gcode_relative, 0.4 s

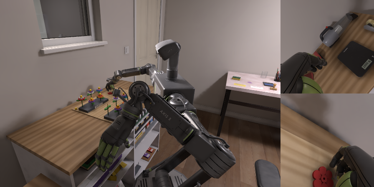R 425 -587 21, 0 0 -100, 69 -72 0, 30, tips 16 16 107, 16 78 108, 6 44 74, -10 40 66, -21 39 59. L 335 454 237, 0 0 -100, -77 -64 0, 96, tips 15 12 123, 21 -106 124, 4 -106 125, -13 -107 122, -28 -104 102. Base. Camera 297 882 637, -10 -91 -40, -99 10 1

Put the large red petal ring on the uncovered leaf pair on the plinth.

T1 G91 G1 X0.0 Y-0.5 Z-14.7
